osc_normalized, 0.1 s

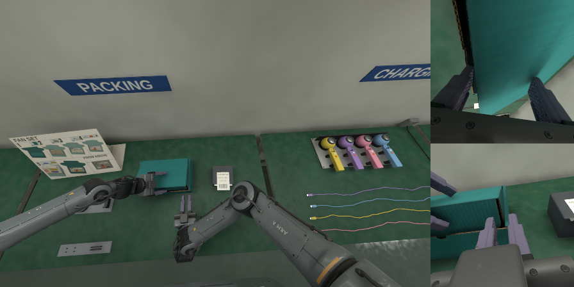R 294 132 147, 97 3 -23, 4 -100 3, 20. L 382 258 139, 24 -50 -83, 96 0 28, 82. Base. Camera 221 -4 898, 43 -3 -90, -6 -100 0

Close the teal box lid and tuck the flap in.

[0.000, 0.000, 0.000, 0.000, 0.000, 0.000, 0.57, -0.003, 0.001, 0.012, -0.003, 0.092, 0.000, -1.00, 0.000, 0.000, 0.000]
